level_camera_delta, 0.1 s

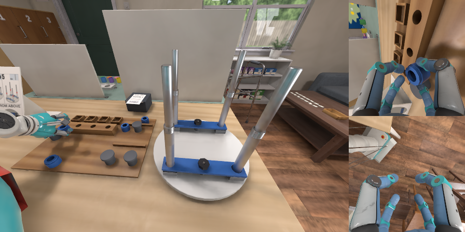R 456 -15 -112, 0 100 0, 85 0 -52, 47, tips 0 -30 123, 29 0 123, 0 30 123, -30 0 123. L -458 314 369, -11 63 77, 78 54 -33, 33, tips 0 32 123, 15 0 118, 0 -15 118, -33 0 123. Base. Head 32 36. Camera 1171, 0 59 81, 100 0 0

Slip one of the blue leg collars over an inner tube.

R500500500500500500499i500500500m500500500r500500500 L500489499500500500485t500489497i500500500m500501500r516500496 B500500500
